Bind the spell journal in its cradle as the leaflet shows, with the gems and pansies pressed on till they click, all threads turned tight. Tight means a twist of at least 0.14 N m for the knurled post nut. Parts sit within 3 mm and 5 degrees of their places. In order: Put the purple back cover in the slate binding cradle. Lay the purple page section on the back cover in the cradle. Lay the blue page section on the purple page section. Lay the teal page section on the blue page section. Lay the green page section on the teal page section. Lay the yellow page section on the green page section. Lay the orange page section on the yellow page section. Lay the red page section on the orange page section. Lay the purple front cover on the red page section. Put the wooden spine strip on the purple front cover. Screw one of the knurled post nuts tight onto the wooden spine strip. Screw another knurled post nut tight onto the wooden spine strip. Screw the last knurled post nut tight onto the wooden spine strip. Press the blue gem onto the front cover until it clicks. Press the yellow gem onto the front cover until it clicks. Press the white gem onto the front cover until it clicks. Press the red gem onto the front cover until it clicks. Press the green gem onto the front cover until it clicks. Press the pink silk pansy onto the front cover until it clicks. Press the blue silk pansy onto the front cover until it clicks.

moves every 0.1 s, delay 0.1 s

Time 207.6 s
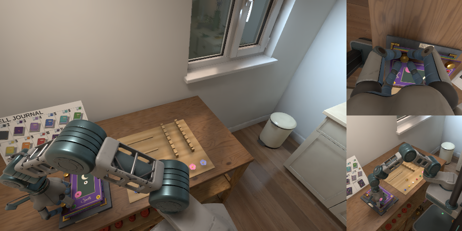C543 R387676311500600500508500600028t500477657i524500657m500523657r476500657e448573307

R500500500500437500500
R500499500500437500500
R500500500500438500500
R500500500500438500500e503506504
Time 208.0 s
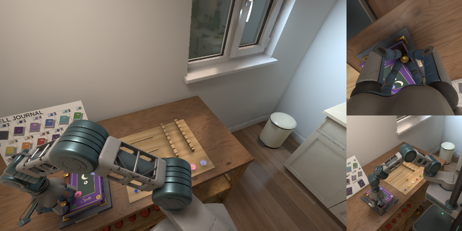C543 R387676311500600500427500568028t500477657i524500657m500523657r476500657e449574308

R500500500500438500500
R501500501500437500500
R501500500500437500500
R500500500500438500500
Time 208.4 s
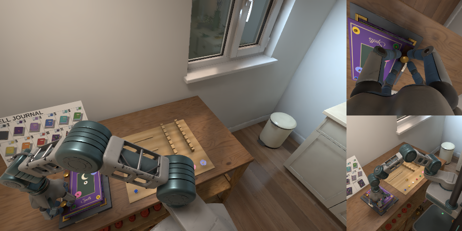C543 R387677311500600500403500474028t500477657i524500657m500523657r476500657e450576310

R500499500500438500500
R500500500500438500500
R500500500501437500500
R500500500501437500500
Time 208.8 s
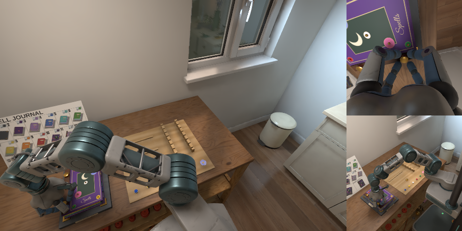C543 R387676311500600500459500409028t500477657i524500657m500523657r476500657e451577310

R500500500500438500500
R500500499500438500500
R500500500500438500500
R501500500500438500500e503504502
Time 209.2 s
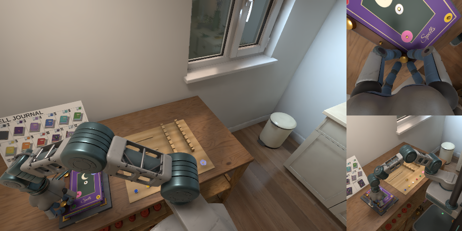C543 R387677311500600500546500411028t500477657i524500657m500523657r476500657e451578310

R501500500500446500500t500504500i496500500m500495500r505500500
R500500501500460501500
R500501500500476500500m500495500r505500500
R500501500500490500500t500499500i496500500m500495500r505500500
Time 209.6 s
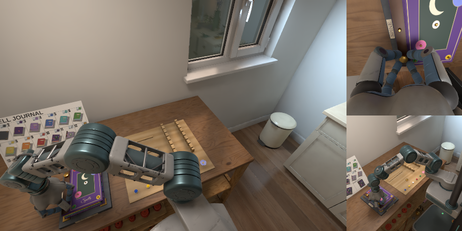C543 R387677311500600500592500460021t500480657i521500657m500520657r480500657e452580311

R500500500i496500500m500495500r501500500
Rm500500499r499500500
Rt500503499i497500498m500496497r505500497
R500500500500504500500t500504499i496500497m500495497r507500497
